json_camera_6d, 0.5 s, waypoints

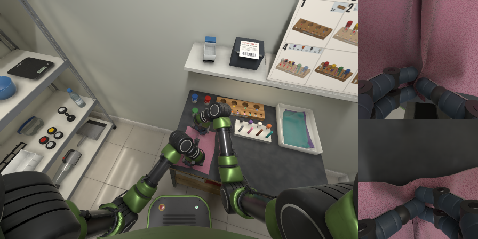R 122 68 858, 4 55 84, 95 23 -20, 0, tips 0 -2 140, 12 5 144, -12 4 144. L 63 222 759, -5 52 85, 95 28 -12, 0, tips 0 6 141, 12 -9 144, -12 -7 144. Base. Head 0 57. Camera 787, 0 -54 -84
{"right": {"position": [0.122, 0.068, 0.858], "rotation": [0.300, -0.805, 0.512, 0.953, 0.228, -0.200], "gripper": 0.000, "thumb": [0.000, -0.002, 0.140], "index": [0.012, 0.005, 0.144], "middle": [-0.012, 0.004, 0.144]}, "left": {"position": [0.063, 0.222, 0.759], "rotation": [0.302, -0.804, 0.511, 0.952, 0.282, -0.119], "gripper": 0.000, "thumb": [0.000, 0.006, 0.141], "index": [0.012, -0.009, 0.144], "middle": [-0.012, -0.007, 0.144]}, "base": [0.000, 0.000, 0.000], "head": [-0.001, 1.000]}

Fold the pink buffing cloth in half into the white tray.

{"right": {"position": [0.122, 0.066, 0.856], "rotation": [0.300, -0.803, 0.515, 0.953, 0.233, -0.193], "gripper": 0.000, "thumb": [0.000, 0.011, 0.133], "index": [0.012, -0.009, 0.137], "middle": [-0.012, -0.008, 0.137]}, "left": {"position": [0.063, 0.220, 0.756], "rotation": [0.303, -0.804, 0.512, 0.952, 0.282, -0.120], "gripper": 0.000, "thumb": [0.000, -0.009, 0.133], "index": [0.012, 0.005, 0.138], "middle": [-0.012, 0.006, 0.138]}, "base": [0.000, 0.000, 0.000], "head": [-0.001, 1.000]}
